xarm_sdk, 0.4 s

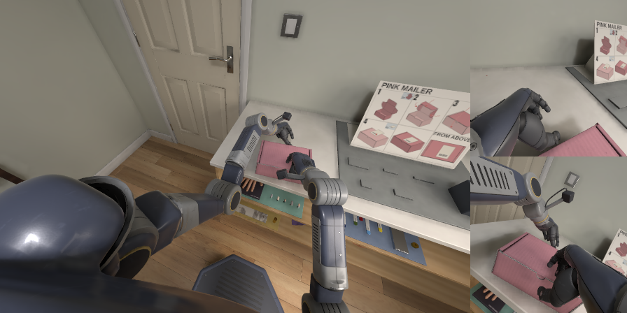R 515 -25 83, 27 25 -93, 94 15 31, 26, tips 15 20 124, 15 79 126, 6 43 73, -10 41 65, -21 39 59. L 697 -13 66, 1 -67 -74, -100 -1 0, 27, tips 15 -18 125, 15 -75 126, 7 -44 74, -10 -41 66, -21 -39 59. Base. Head 22 50. Camera 105 29 586, 59 24 -77, 38 -93 0
right.set_servo_cartesian([514.9, -25.4, 82.8, 161.5, -11.4, 102.7])
right.set_gripper_position(233)
right.move_thumb(15.1, 19.8, 124.4)
right.move_index(15.3, 78.6, 125.5)
right.move_middle(6.2, 43.5, 73.1)
right.move_ring(-9.7, 40.5, 65.0)
right.move_little(-21.5, 39.0, 58.8)
left.set_servo_cartesian([697.1, -13.5, 66.1, -180.0, -42.1, -89.4])
left.set_gripper_position(237)
left.move_thumb(14.9, -17.9, 124.8)
left.move_index(15.1, -75.2, 125.6)
left.move_middle(6.6, -44.1, 73.7)
left.move_ring(-10.1, -40.6, 65.9)
left.move_little(-21.3, -39.4, 59.3)
base.move(0.0, 0.0, 0.0)
head.move(22.2, 50.0)

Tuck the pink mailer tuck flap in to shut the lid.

right.set_servo_cartesian([513.4, -24.9, 89.9, 161.7, -11.4, 102.6])
right.set_gripper_position(165)
right.move_thumb(15.1, 23.7, 124.4)
right.move_index(15.5, 69.2, 125.0)
right.move_middle(6.2, 43.5, 74.2)
right.move_ring(-9.7, 40.5, 65.6)
right.move_little(-21.5, 38.9, 59.8)
left.set_servo_cartesian([698.6, -8.6, 72.5, -180.0, -42.1, -89.4])
left.set_gripper_position(173)
left.move_thumb(14.8, -23.4, 124.8)
left.move_index(15.1, -69.8, 125.6)
left.move_middle(6.5, -44.3, 73.7)
left.move_ring(-10.1, -40.6, 66.0)
left.move_little(-21.1, -39.5, 59.0)
base.move(0.0, -0.1, 0.0)
